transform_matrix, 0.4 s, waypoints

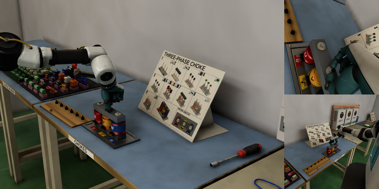R 390 -629 100, 0 0 -100, 92 40 0, 3, tips 17 34 106, 19 59 107, 6 45 63, -10 43 56, -22 42 51. Base. Camera -654 -1461 663, 78 51 -35, 54 -84 -1
matrix: -0.401 0.916 0.003 0.390 0.916 0.401 -0.002 -0.629 -0.003 0.002 -1.000 0.100; gripper: 0.003; thumb: 0.017 0.034 0.106; index: 0.019 0.059 0.107; middle: 0.006 0.045 0.063; ring: -0.010 0.043 0.056; little: -0.022 0.042 0.051
base: 0.000 0.000 0.000

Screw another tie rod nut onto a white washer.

matrix: -0.570 0.821 -0.004 0.392 0.821 0.570 0.000 -0.629 0.003 -0.003 -1.000 0.100; little: -0.021 0.042 0.051
base: 0.000 -0.001 0.000
